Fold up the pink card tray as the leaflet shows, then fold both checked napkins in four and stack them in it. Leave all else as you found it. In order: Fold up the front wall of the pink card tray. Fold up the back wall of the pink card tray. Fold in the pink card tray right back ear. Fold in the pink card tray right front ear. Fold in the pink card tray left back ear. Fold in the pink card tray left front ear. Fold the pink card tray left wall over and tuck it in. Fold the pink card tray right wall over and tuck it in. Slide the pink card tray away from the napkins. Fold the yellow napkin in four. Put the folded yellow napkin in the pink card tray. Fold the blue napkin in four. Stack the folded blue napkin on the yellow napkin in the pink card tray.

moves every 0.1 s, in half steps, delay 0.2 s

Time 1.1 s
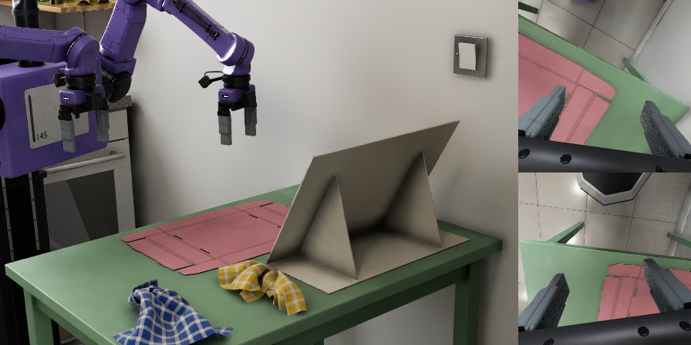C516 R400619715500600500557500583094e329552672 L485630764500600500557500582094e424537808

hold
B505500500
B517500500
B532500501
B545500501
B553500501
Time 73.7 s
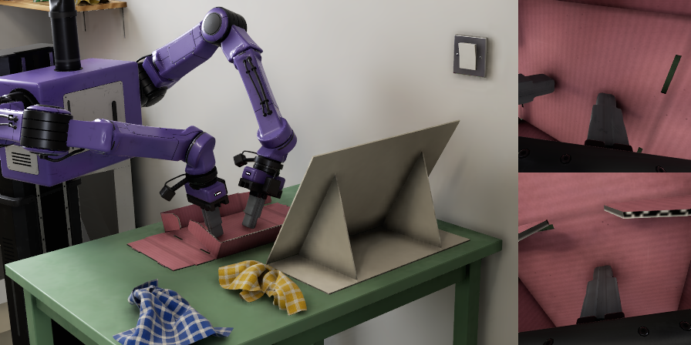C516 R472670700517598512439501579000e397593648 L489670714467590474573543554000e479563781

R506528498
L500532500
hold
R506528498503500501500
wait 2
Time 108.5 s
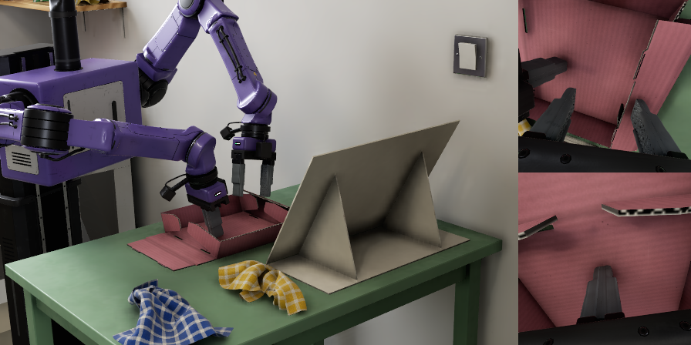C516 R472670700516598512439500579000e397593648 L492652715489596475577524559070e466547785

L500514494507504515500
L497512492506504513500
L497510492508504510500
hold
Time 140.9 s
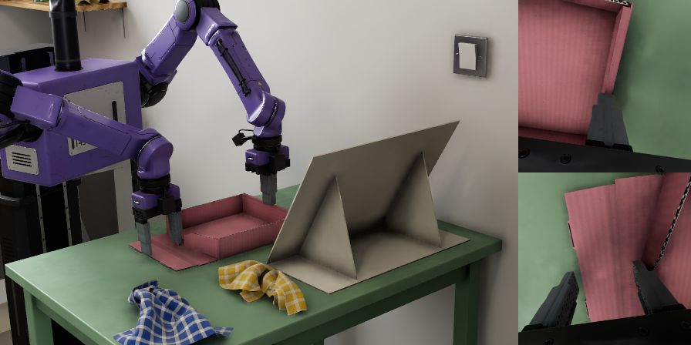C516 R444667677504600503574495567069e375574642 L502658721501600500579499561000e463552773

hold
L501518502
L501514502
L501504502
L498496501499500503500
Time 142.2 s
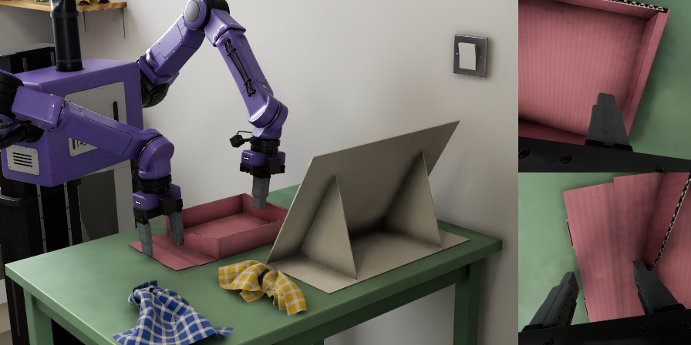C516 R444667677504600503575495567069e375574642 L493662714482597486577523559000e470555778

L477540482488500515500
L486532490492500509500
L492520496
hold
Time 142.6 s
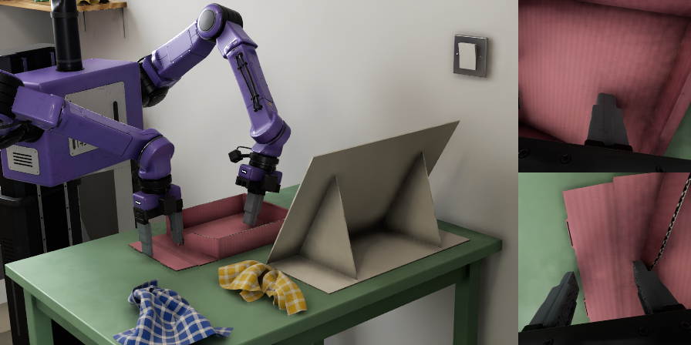C516 R444667677504600503575495567069e375574642 L490669711474594480575533557000e476562779

hold
R500500500
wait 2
L500506500
L500510500
L500516500
L500520500
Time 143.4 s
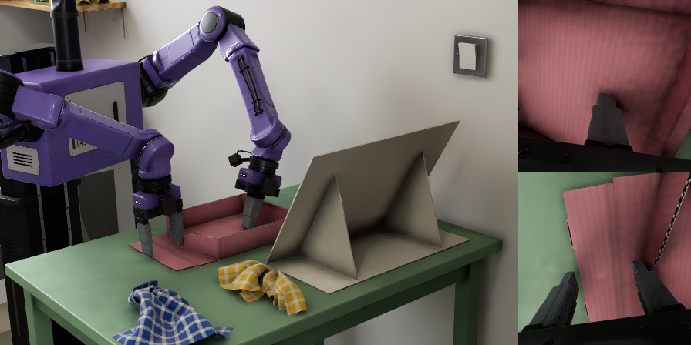C516 R444667677504600503574495567069e375574642 L489670711473594479575534557000e477562779

L500520500
L500522500
L498522501
L498524501
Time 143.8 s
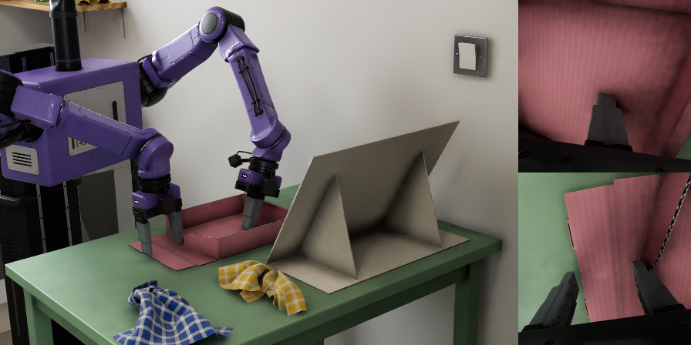C516 R444667677504600503574495567069e375574642 L489670711473594479575534557000e477563779

hold
hold
L498526501
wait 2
R505510496
R504518494
R504522494
R505518496
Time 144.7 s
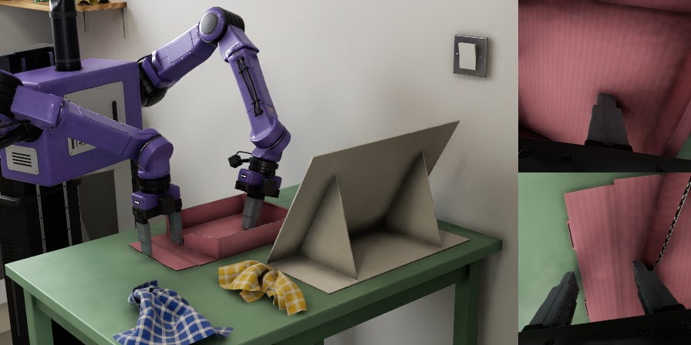C516 R444668677504600503574495567069e375575642 L489670711473594479575534557000e477563779

R504514499
R506510500
R507506502
R509504503e506506500
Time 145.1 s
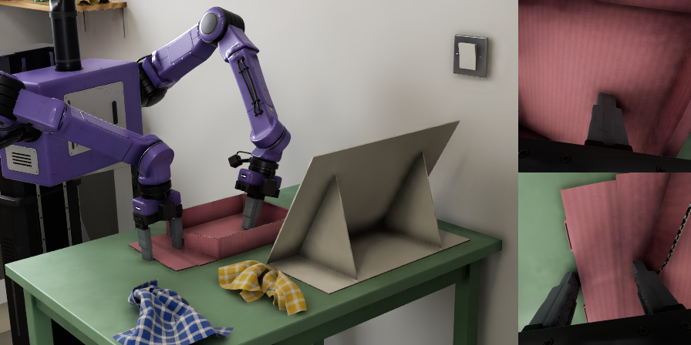C516 R444670677504600503575495567069e376576642 L489670711473594479575534557000e477563779

R512504504e506510498
R512504504e506506500
R511504503
R511504503
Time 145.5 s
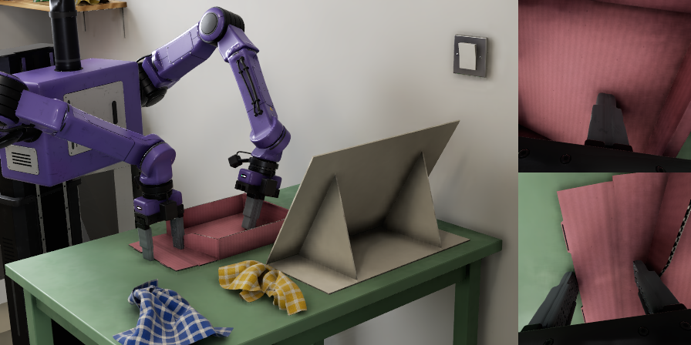C516 R444671678504600502575496567070e377576642 L489670711474594479575534557000e477563779

R511504503 L498526501501500502500
R511504503
R511504503502500499496
R511504503502500499509
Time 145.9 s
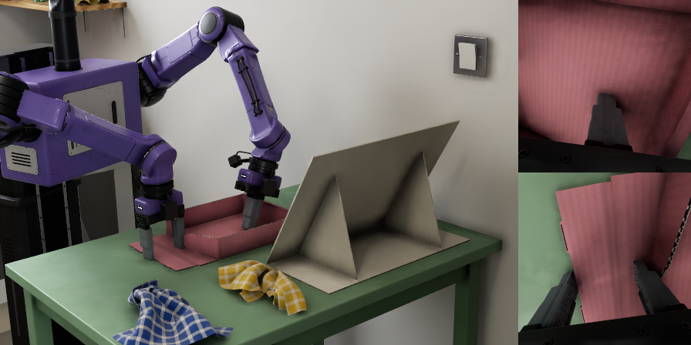C516 R445671678503600502575496566071e378576643 L489670711474594479575534557000e477563779

hold
hold
hold
hold
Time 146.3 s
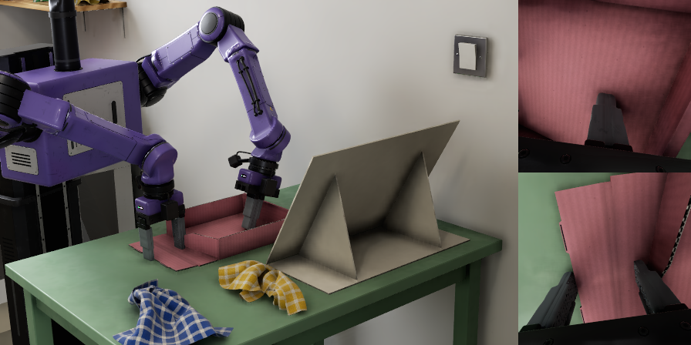C516 R445671678503600502575497566072e378576643 L489670711474594479575534557000e477563779

R511502501498500494500
R509500501495500491500
R509500501491500486500
R509498501488500483500
R509498501487500481500
R509498501487500481500
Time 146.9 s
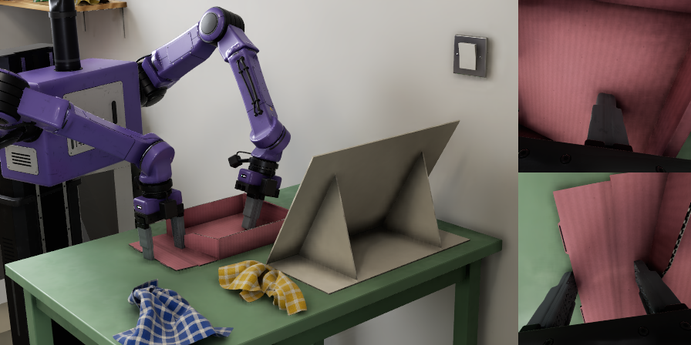C516 R445670678509599496575496566071e378574643 L489670711473594478575534557000e477563779

R509498501491500486500
R509500501495502491500
R511500501499506496500
R513500500501508497500e499504496
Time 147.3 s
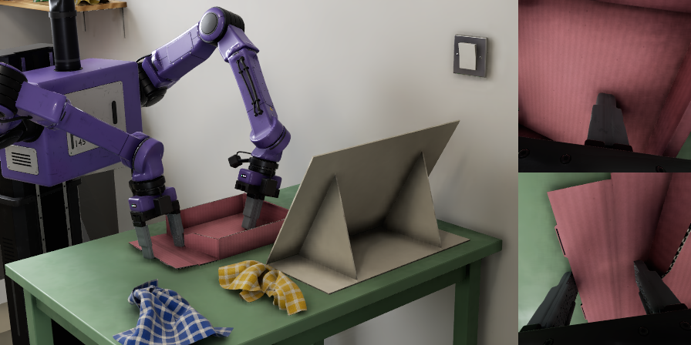C516 R445670678518598489575494566071e377571644 L489670711473594478575534557000e477563779

R513498500505510496500e494506496
R513496500506512494500e489506493
R513494500508510491500
R513490500509508489500
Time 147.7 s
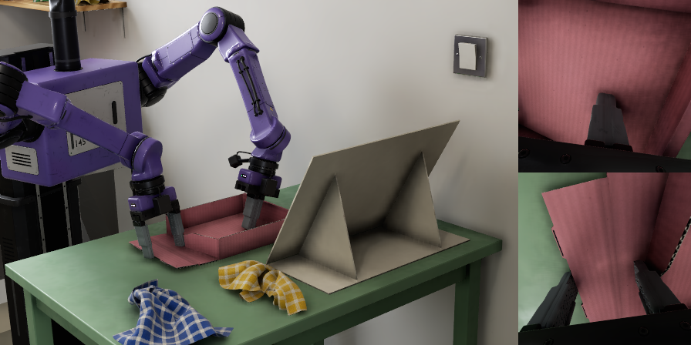C516 R445669678519598489578492563071e376572644 L489670711473594479575534557000e477563779

R513488502
hold
hold
R513492500 L498528501
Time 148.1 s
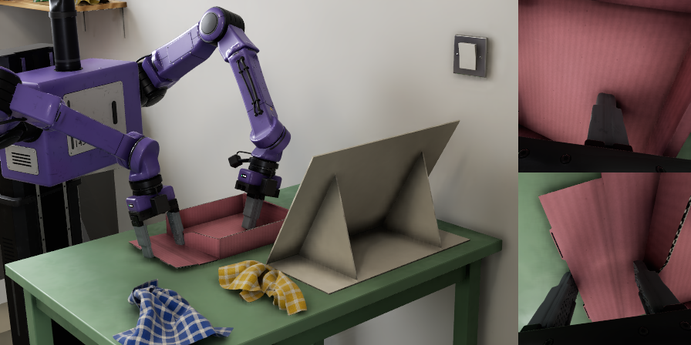C516 R445669678521597491579488561071e374572643 L489670711473594479575534557000e477563779

hold
hold
R504502499500500500500
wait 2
R508498497 L498526501
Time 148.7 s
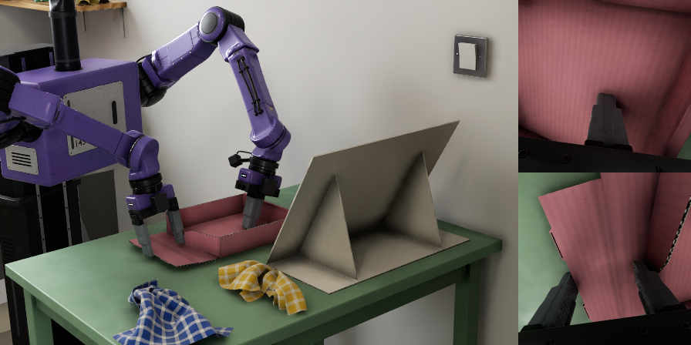C516 R445669678520597491578489561070e374572643 L489670711473594479575534557000e477563779

hold
R512492498
R527464504501504497500
R539438510
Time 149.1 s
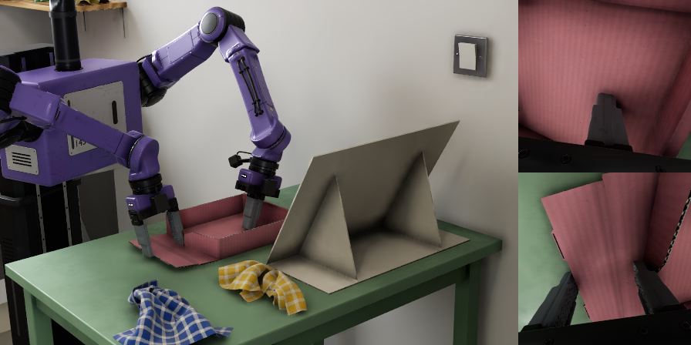C516 R445668678520598491578489561070e374572643 L489670711473594478575534557000e477563779

R544434513499506498500
R544450517497506499500e519476519
R542466518497506499500 L491534499
R542472520497506499500 L489532497
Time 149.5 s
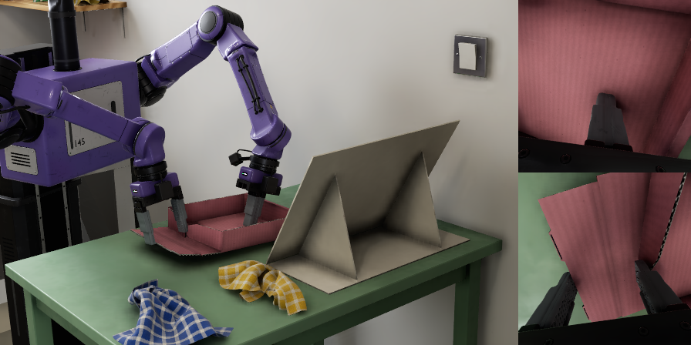C516 R447660679516598489579494561073e376567646 L490669711475594479575533558000e477562779

R542476518499506498500 L489530497
R530484515 L493522498
R530484515501502497500 L493524498
R531482517
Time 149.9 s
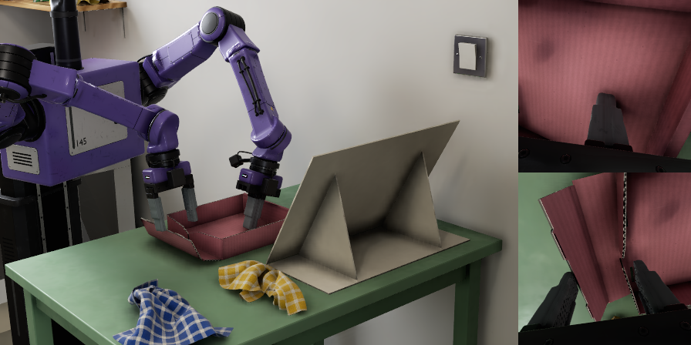C516 R453656682514598486580497560071e382565650 L490670711474594479575534557000e477563779

R534482518501500496500 L493526498
R534484518503500495500
R534486518504500494500
R534490518504500494500e512504504
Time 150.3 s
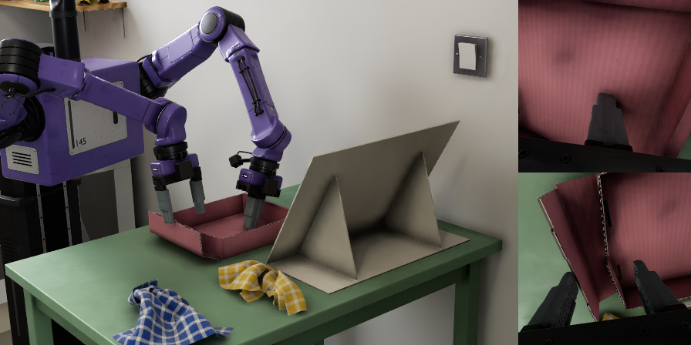C516 R457652686515598487580496560070e385563653 L490670711474594479575534557000e477563779

R534492518506500492500
R535494518508500491500 L493526498
R535496518509500489500
R535500518510500486500
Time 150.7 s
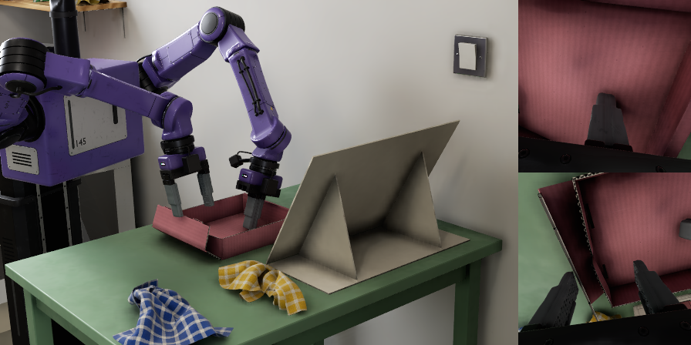C516 R463650690519598490580490559070e387563654 L490670711474594479575534557000e477563779

R534504518512500485500
R530506515510500486500
R522506509507500489500
hold
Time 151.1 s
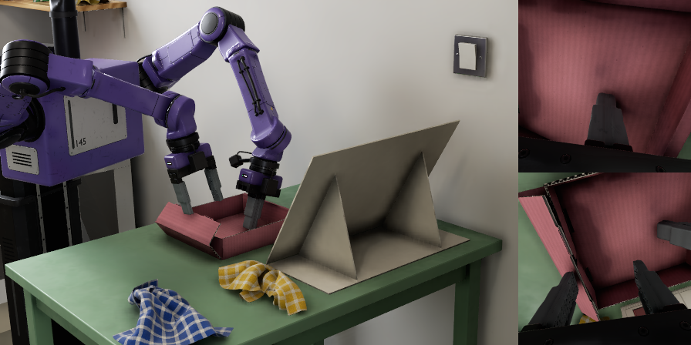C516 R467650693526596495579482558070e388564654 L490670711474594479575534557000e477563779

hold
hold
R506506498502498499500
R510510499504496501500
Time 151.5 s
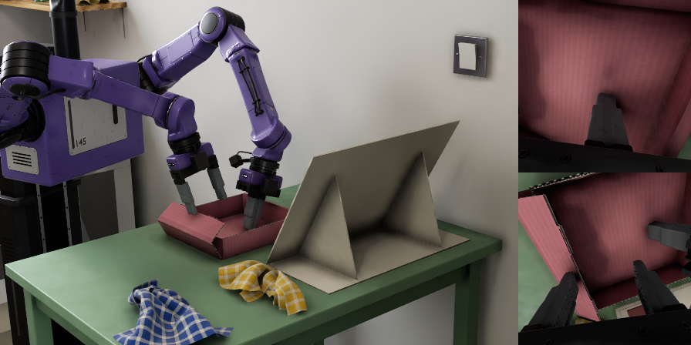C516 R468650694528596496579479558070e388565654 L490670711474594479575534557000e477563779

R515514499508492499500
R515516499511492501500e500530481
R512516498513494502500
R510516499516496503500
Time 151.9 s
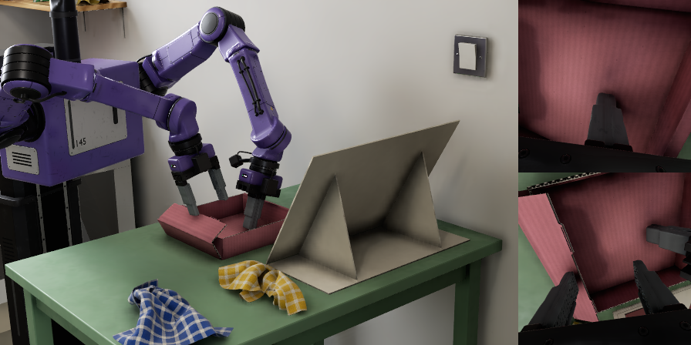C516 R470651695528596501577477560070e389567652 L490670711474594479575534557000e477563779

R510516499516496503500
R508514499516496503500
R508512499514496504500
R509510501514496504500
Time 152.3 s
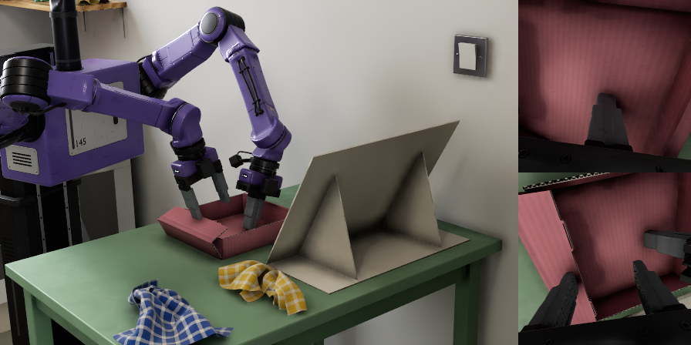C516 R471653695525596511576473560070e389572650 L490670711474594479575534557000e477563779

R509508501512496504500
R508506499508496504500
hold
R506504498
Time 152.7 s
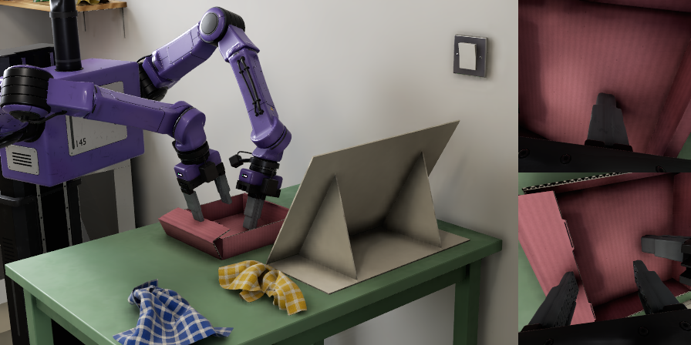C516 R471653696522596517575472560070e389575648 L490670711474594479575534557000e477563779

hold
hold
R497498491497500505497
R489490485494500508496
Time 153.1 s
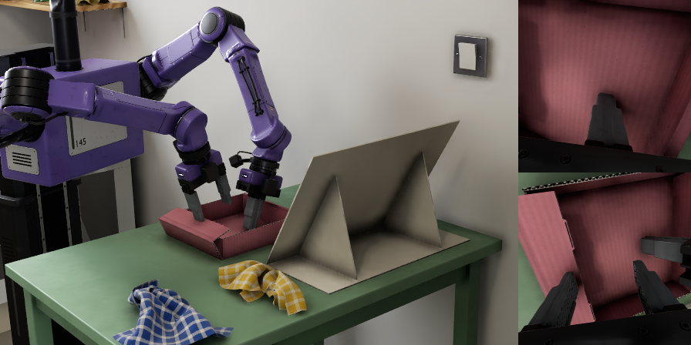C516 R471653696522596517575472560070e389575648 L490670711474594479575534557000e477563779

R480486477491500511500
R472486472490500514500
R466490467490500514500e482486497
R460494463490500514496e479488494
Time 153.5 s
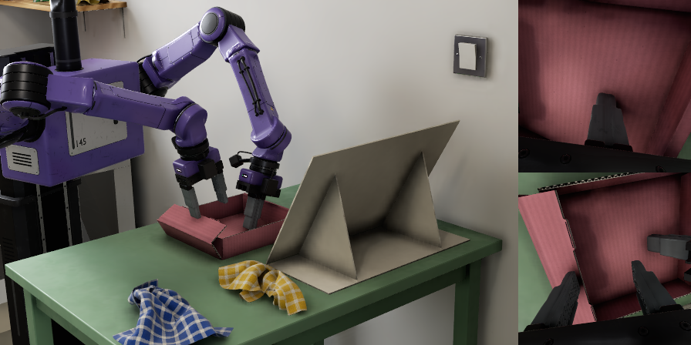C516 R468651693516598513576480561066e388572649 L490670711474594479575534557000e477563779

R454492456490500514500e470486491
R446488451490500514500e461482490
R440486446491500511500e446486482
R434486442494500508500e436492477
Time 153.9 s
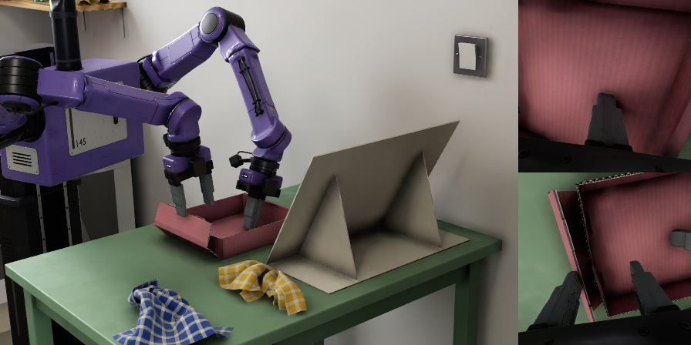C516 R459649686508599506578489562062e383570648 L490670711474594479575534557000e477563779

R435492444e428500473
R441498448499500504497e430506475
R456504462499500503497
R472506473
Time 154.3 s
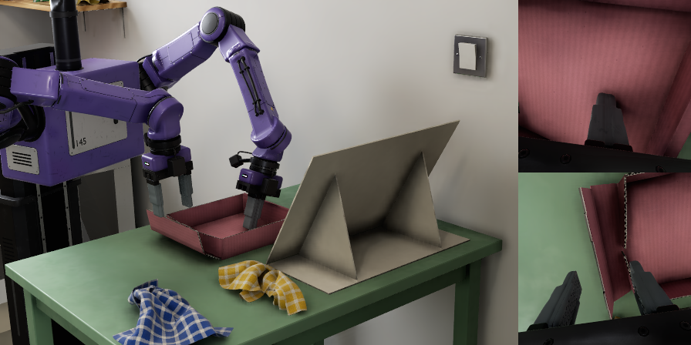C516 R448647677505600504578493562061e371569643 L490670711474594479575534557000e477563779

hold
R497504492501500502500
hold
hold
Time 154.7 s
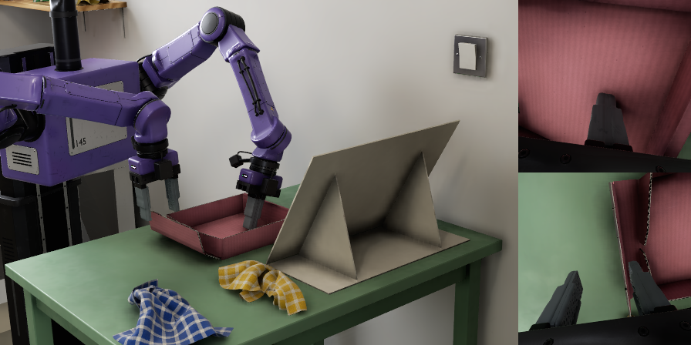C516 R444647674505600503578494562059e367570642 L490670711474594479575534557000e477563779

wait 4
R506504494
hold
hold
hold
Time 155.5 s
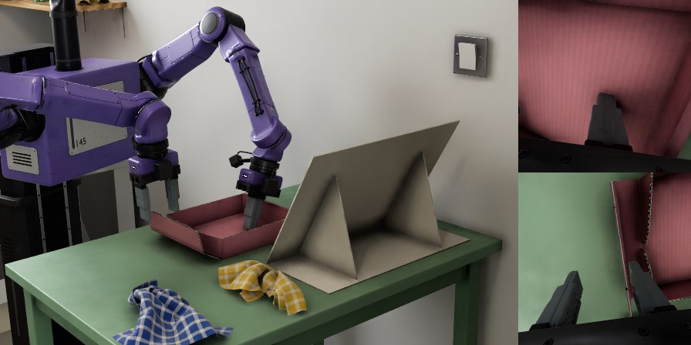C516 R444647674505600504578494562059e367570642 L490670711474594479575534557000e477563779

R494508489502500499500
R488512483503500497500
R485520482
R487528487503500497500
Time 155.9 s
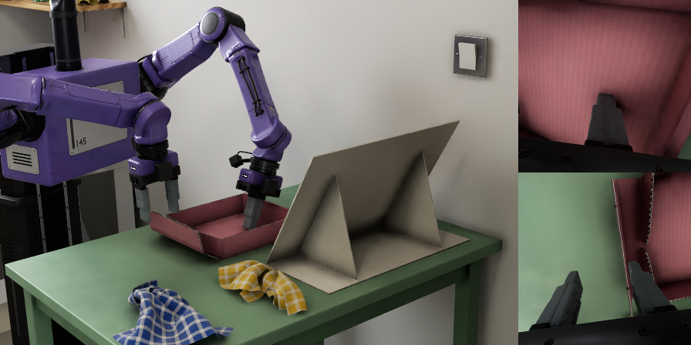C516 R443648673505600504578493562059e365571641 L490670711474594479575534557000e477563779

R495532491503500497500
R501532496
R507524502
R513516506
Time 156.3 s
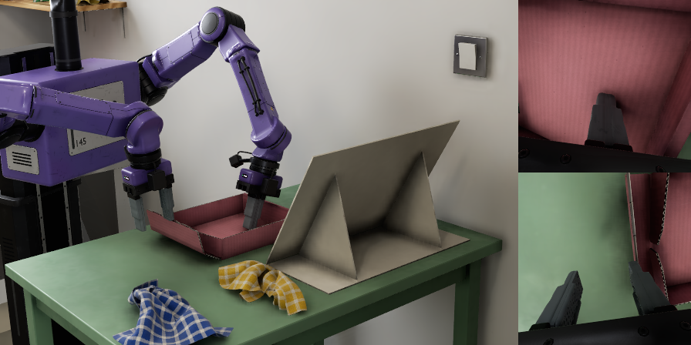C516 R442653671508600506578490562059e363574640 L490670711474594479575534557000e477563779

R515506508e515504501
R517500507
R517496507
R520494510
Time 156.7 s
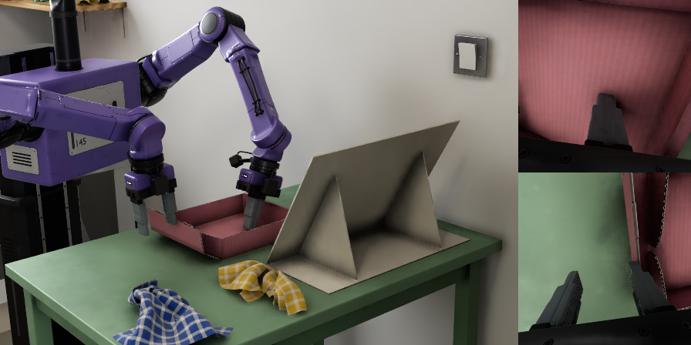C516 R443654673508600506578490562059e365574640 L490670711474594479575534557000e477563779

R525494513
R529494518
R532498519502500499500
R532500521503500497500
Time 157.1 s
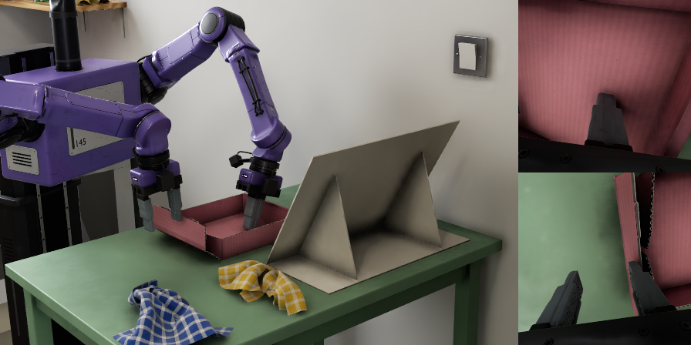C516 R447652675508600506578490562059e369573641 L490670711474594479575534557000e477563779

R534506520
R535508522503500495500e529506505
R534512520504500494500
R532516521
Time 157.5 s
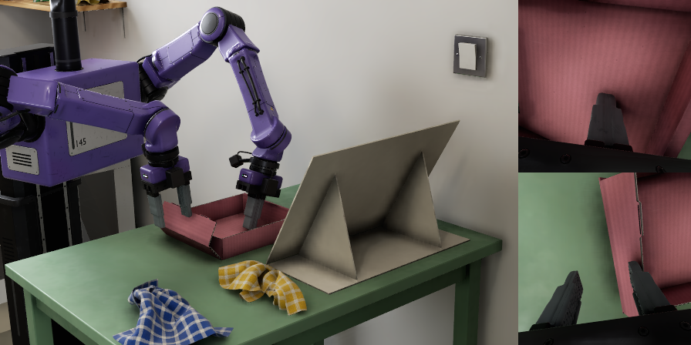C516 R452653680509599507578488562059e374572643 L490670711474594479575534557000e477563779

R530518520505500496500
R529520518505500496500
R527522516505500496500
R523524513505500496500
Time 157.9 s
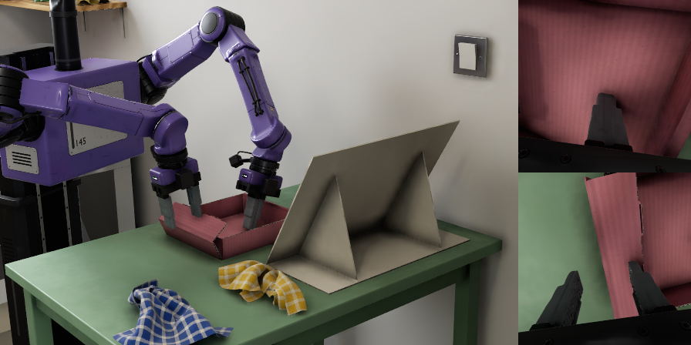C516 R457655684512599510577485561059e379574644 L490670711474594479575534557000e477563779

R515518508503500497500
hold
R504506499
hold
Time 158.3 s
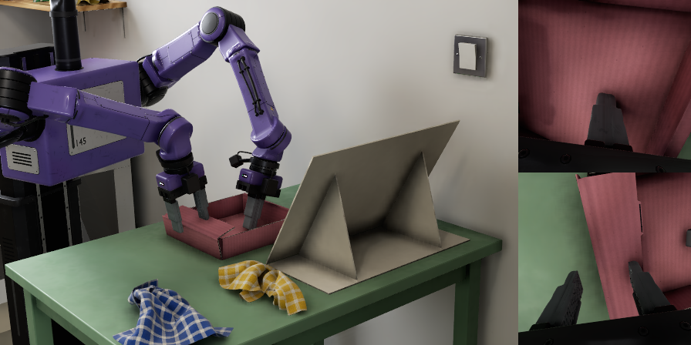C516 R460657686514598511577482561059e381575644 L490670711474594479575534557000e477563779

hold
R509506503503500497497
R518506509506500492491
R521508512509500491500
R521510512508500491494e502520493
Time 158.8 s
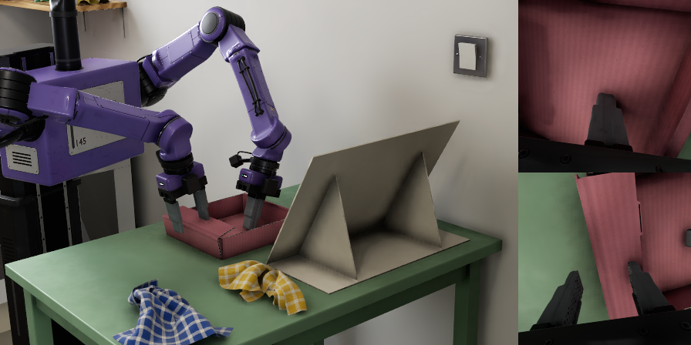C516 R461658686517598513577479561050e381575644 L490670711474594479575534557000e477563779

R520512510506500494500
R518514509503500497497
R514516504500500500500
R509518501497500505497
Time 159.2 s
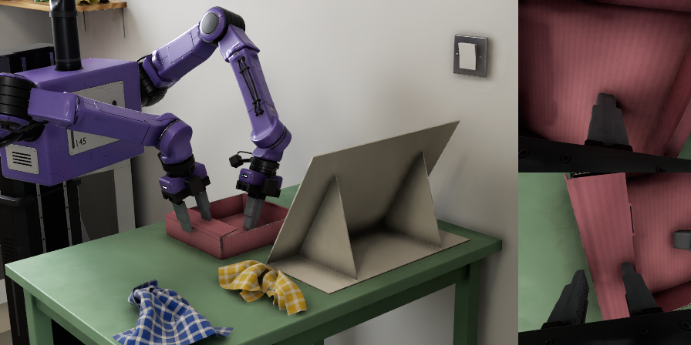C516 R463659689521596516575473560040e382578643 L490670711474594479575534557000e477563779

R506520498494500508500
R506524498493500511494
R503526497491500511500
R504528499491500511495 L493528498
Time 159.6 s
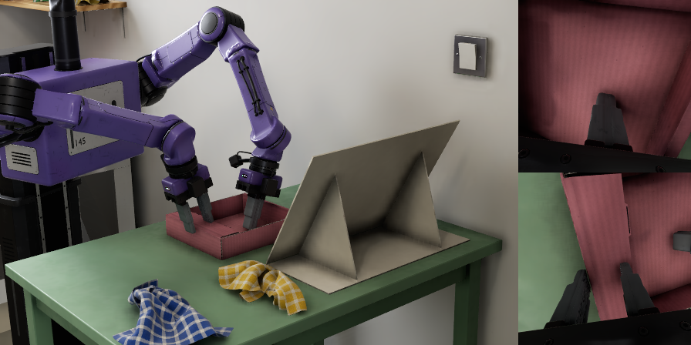C516 R463660689518597514576477561037e385577645 L490670711474594479575534557000e477563779

R504522499494500508500
hold
hold
R506512500
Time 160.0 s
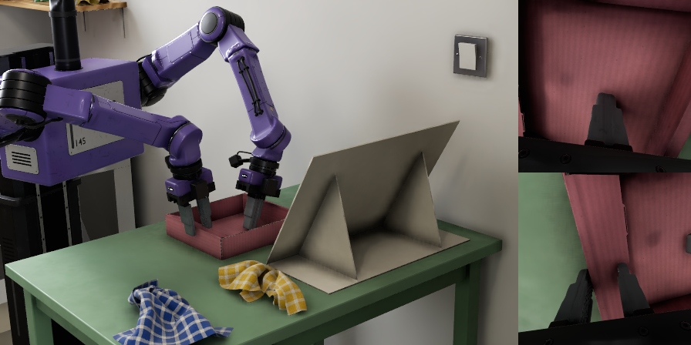C516 R463662688512599509577485562033e389576647 L490670711474594479575534557000e477563779

hold
hold
R506516500496500508500
R506522498492500513503
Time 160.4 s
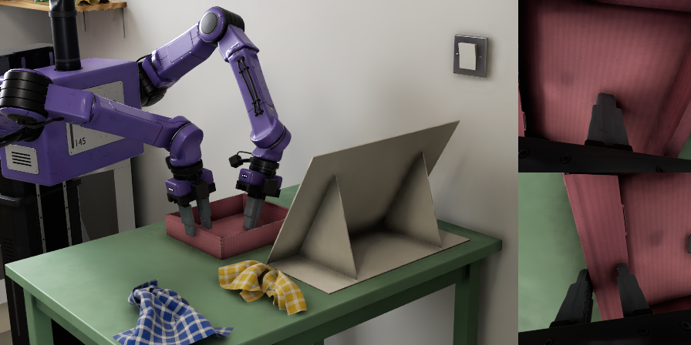C516 R463662688512599509577485562033e389576647 L490670711474594479575534557000e477563779

R506526498489500516500
R504530499487500517504
R504532499485500518500
R503532497485500520503e542508530
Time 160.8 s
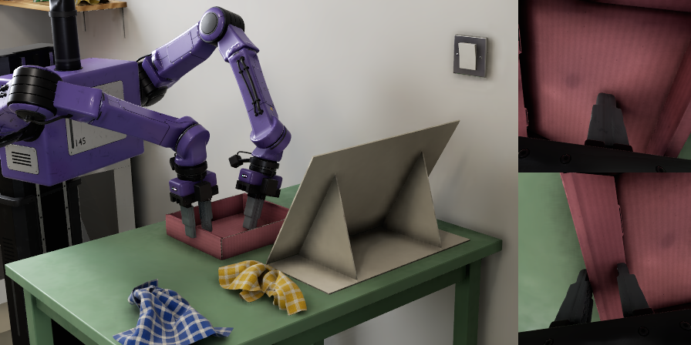C516 R463664689504600503578496563037e394575651 L490670711474594478575534557000e477563779

R501528496487500517500
R500522494490500514500
R503518495492500509500
hold
